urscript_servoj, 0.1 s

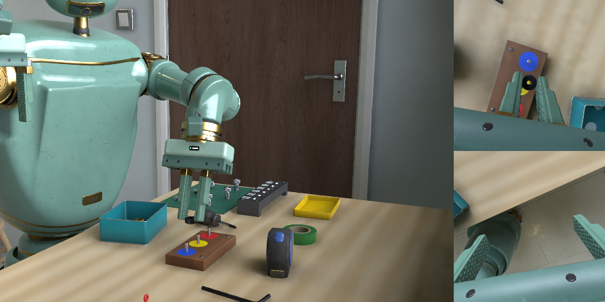R joints 22 135 -2 117 160 -89 44, 412 -395 244, 0 0 -100, 0 -100 0, 110. L joints 95 -12 -71 54 101 -95 17, 599 -160 75, 10 -34 -94, -96 -28 0, 19. Torso joints 168. Camera 1126 -809 334, -56 81 -18, 82 58 1
servoj([0.3896, 2.3642, -0.0285, 2.0368, 2.7902, -1.5614, 0.7723]) # right
rq_move(0) # right
servoj([1.6656, -0.2084, -1.2428, 0.9447, 1.7575, -1.6657, 0.3051]) # left
rq_move(212) # left
set_torso([0.168])

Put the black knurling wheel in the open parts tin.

servoj([1.6876, -0.1273, -1.2555, 1.1816, 1.8199, -1.7456, 0.4968]) # left
rq_move(255) # left
